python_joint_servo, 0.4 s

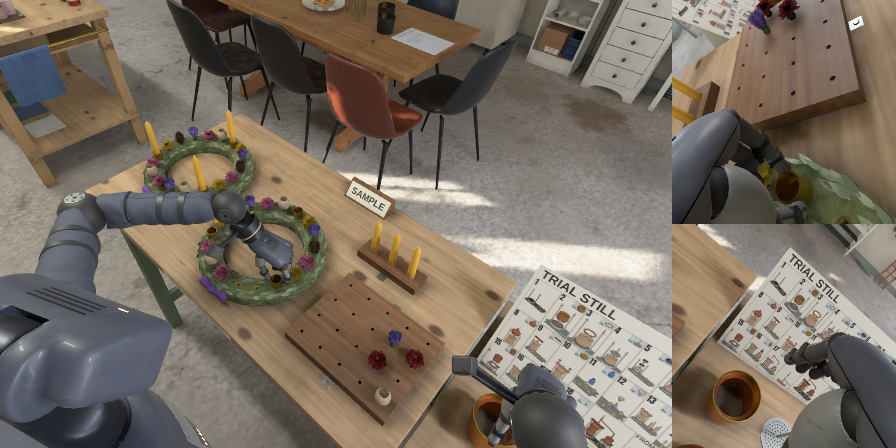R joints 92 82 -65 119 81 -83 37, 469 -363 216, 0 0 -100, 100 0 0, 96, tips 15 -12 123, 21 106 124, 4 106 125, -13 107 122, -28 104 102. L joints 66 62 -70 113 93 -59 -23, 473 182 33, 0 0 -100, -37 93 0, 16, tips 15 -25 124, 15 -66 125, 7 -45 63, -10 -43 56, -22 -42 51. Torso joints 647. Base. Camera 104 -287 869, 53 42 -73, 65 -76 4
right.servo_j([1.599, 1.424, -1.142, 2.083, 1.406, -1.454, 0.650])
right.gripper.move(0.096)
right.move_thumb(0.015, -0.012, 0.123)
right.move_index(0.021, 0.106, 0.124)
right.move_middle(0.004, 0.106, 0.125)
right.move_ring(-0.013, 0.107, 0.122)
right.move_little(-0.028, 0.104, 0.102)
left.servo_j([1.149, 1.077, -1.213, 1.976, 1.618, -1.025, -0.395])
left.gripper.move(0.016)
left.move_thumb(0.015, -0.025, 0.124)
left.move_index(0.015, -0.066, 0.125)
left.move_middle(0.007, -0.045, 0.063)
left.move_ring(-0.010, -0.043, 0.056)
left.move_little(-0.022, -0.042, 0.051)
torso.move(0.647)
base.move(0.000, 0.000, 0.000)

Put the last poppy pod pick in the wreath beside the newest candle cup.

right.servo_j([1.598, 1.424, -1.143, 2.081, 1.406, -1.453, 0.649])
left.servo_j([1.233, 1.008, -1.181, 2.017, 1.613, -1.110, -0.268])
left.gripper.move(0.026)
left.move_thumb(0.015, -0.018, 0.124)
left.move_index(0.015, -0.075, 0.125)
left.move_middle(0.007, -0.044, 0.070)
left.move_ring(-0.010, -0.040, 0.059)
left.move_little(-0.021, -0.040, 0.056)
